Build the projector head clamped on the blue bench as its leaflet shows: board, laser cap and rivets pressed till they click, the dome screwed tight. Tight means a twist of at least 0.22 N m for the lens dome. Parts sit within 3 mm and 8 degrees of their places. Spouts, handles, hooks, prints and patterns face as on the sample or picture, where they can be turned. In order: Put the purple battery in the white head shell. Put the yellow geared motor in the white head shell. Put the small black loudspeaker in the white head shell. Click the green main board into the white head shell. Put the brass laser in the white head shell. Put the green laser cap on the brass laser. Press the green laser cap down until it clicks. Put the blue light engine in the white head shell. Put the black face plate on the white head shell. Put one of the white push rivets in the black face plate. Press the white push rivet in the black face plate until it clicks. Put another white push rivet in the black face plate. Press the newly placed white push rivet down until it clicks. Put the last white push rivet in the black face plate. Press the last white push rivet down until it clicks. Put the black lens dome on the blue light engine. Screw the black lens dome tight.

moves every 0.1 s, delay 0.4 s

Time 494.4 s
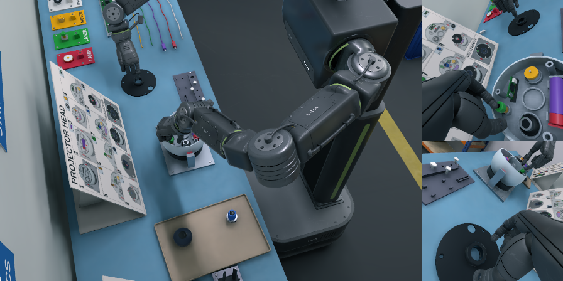C557 R440787509500600500536500407031t512509604i512569605m505536562r492534556l482533550e493712551 L477773431506600497588493452009t513476605i513447605m505464562r492467554l482467550e536695367

L504508498
L505501497i500496502
L508493494t500504500i500492502
L516489482499500499500t500506500i500489501e516488485
L526488470500499501500t500506500i500491500e529489475
L538491457501498502500i500498500e545493466
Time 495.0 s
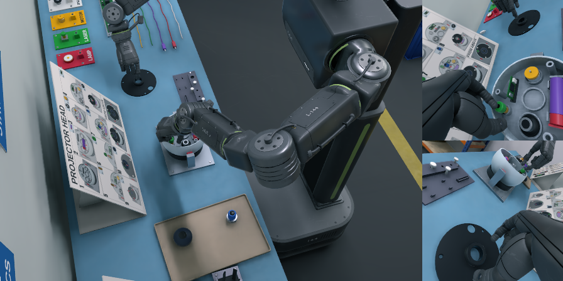C557 R440787509500600500536500407031t512509604i512569605m505536562r492534556l482533550e493712551 L477773431506600497588493452009t513476605i513447604m505463562r492466555l482467550e536695367

L545497449501497502500i500502500e555498464
L547502445501497502500
L548506445501497502500i500502499e572509468
L548510445501497502500e576514474
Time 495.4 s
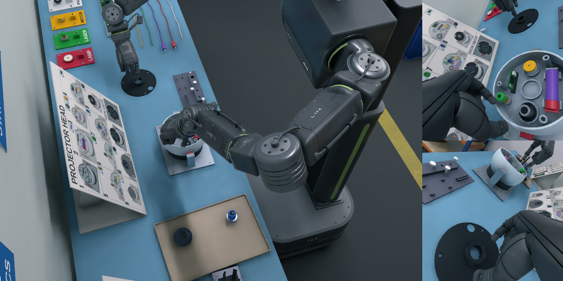C557 R440787509500600500536500407031t512509604i512569605m505536562r492534556l482533550e493711551 L481770426507600496588492453019t513481605i513436606m505463562r492466555l482467550e541693362

L547512445501497502500e579516482
L546514447e575515490
L543515450501498502500
L535515459
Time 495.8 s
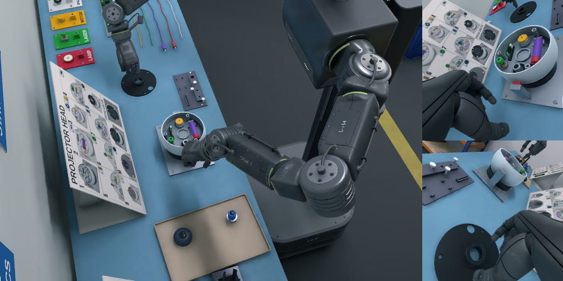C557 R440786509500600500536500407031t512509604i512569605m505536562r492534556l482533550e493712551 L497770407503600498590496456019t513483605i513438606m505463562r492466555l482467550e563693349

L527515469500498501500
L517514480
L511512488
L506508494
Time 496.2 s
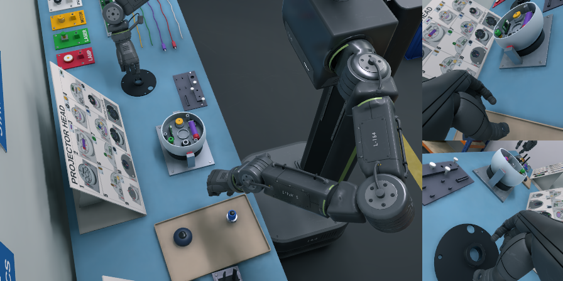C557 R440786509500600500536500407031t512509604i512569605m505536562r492534556l482533550e493712551 L512775388501600500591499458019t513483605i513439605m505463562r492466555l482467550e591699344

hold
hold
hold
hold
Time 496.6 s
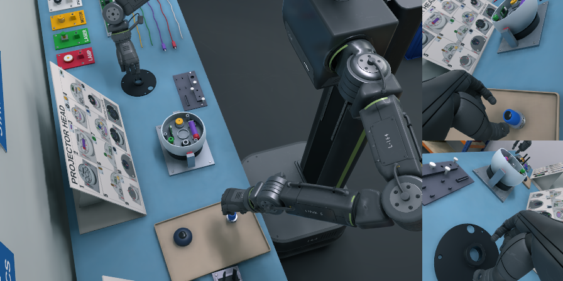C557 R440786509500600500536500407031t512509604i512569605m505536562r492534556l482533550e493712551 L520780379500600500592500460019t513483605i513439605m505463562r492466555l482467550e601700344

hold
L500499501
L500499502
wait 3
L497509503
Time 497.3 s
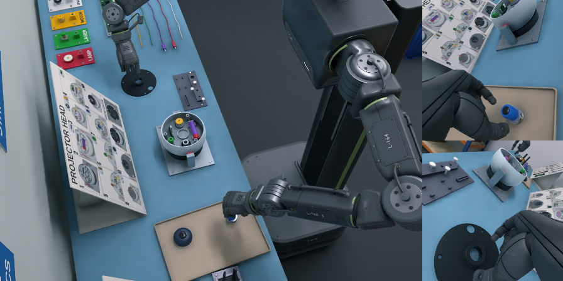C557 R440786509500600500536500407031t512509604i512569605m505536562r492534556l482533550e493712551 L520781378500600500592500460019t513483605i513439605m505463562r492466555l482467550e601700344

L494517505
L495523505
L497522504t500497500i500501500
L500515502t500495500i500504500
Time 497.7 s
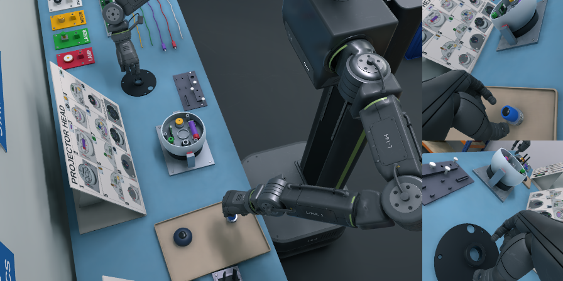C557 R440786509500600500536500407031t512509604i512569605m505536562r492534556l482533550e493712551 L520781379500600500592500460019t513483605i513439605m505463562r492466555l482467550e601700344

Lt500495500
Lt500495500i500504500
Lt500495500i500504500
hold
